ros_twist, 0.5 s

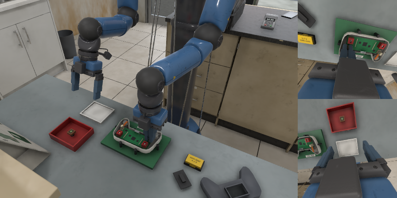R 506 -144 987, 35 0 -94, 0 -100 0, 94. L 529 142 924, 0 0 -100, 1 -100 0, 6. Base. Camera 934 371 1472, -67 -38 -64, -50 87 0

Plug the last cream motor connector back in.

right_twist: {linear: {x: 0.000, y: 0.000, z: 0.000}, angular: {x: 0.00, y: 0.00, z: 0.00}}
right_gripper: {position: 0.094}
left_twist: {linear: {x: 0.001, y: 0.000, z: -0.023}, angular: {x: 0.00, y: 0.00, z: 0.00}}
left_gripper: {position: 0.000}
cmd_vel: {linear: {x: 0.000, y: 0.000}, angular: {z: 0.000}}
